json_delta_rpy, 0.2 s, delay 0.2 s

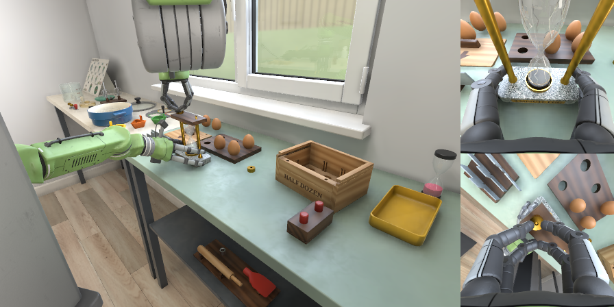R 549 65 181, 1 0 -100, 32 -95 0, 9, tips 19 -12 144, 18 13 145, -18 5 141, -18 -5 141. L 532 40 30, 77 -47 -42, -52 -85 0, 102, tips 18 63 149, 18 -55 151, -18 -73 146, -18 79 144. Base. Camera -190 -322 390, 87 25 -43, 26 -96 -4

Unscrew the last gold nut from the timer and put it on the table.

{"right": {"position": {"x": 2.5, "y": -1.6, "z": 0.1}, "rotation": {"roll": 0.2, "pitch": -0.3, "yaw": 7.8}, "grip": 0.00, "thumb": {"thumb_x": 0.7, "thumb_y": -8.6, "thumb_z": 4.0}, "index": {"index_x": 0.0, "index_y": 8.3, "index_z": 6.1}, "middle": {"middle_x": 0.0, "middle_y": 9.0, "middle_z": 6.0}, "ring": {"ring_x": 0.0, "ring_y": -8.0, "ring_z": 5.0}}, "left": {"grip": 0.69, "thumb": {"thumb_x": 0.0, "thumb_y": -0.9, "thumb_z": 0.1}, "middle": {"middle_x": 0.0, "middle_y": 1.0, "middle_z": 0.9}, "ring": {"ring_x": 0.0, "ring_y": -1.0, "ring_z": 0.0}}}
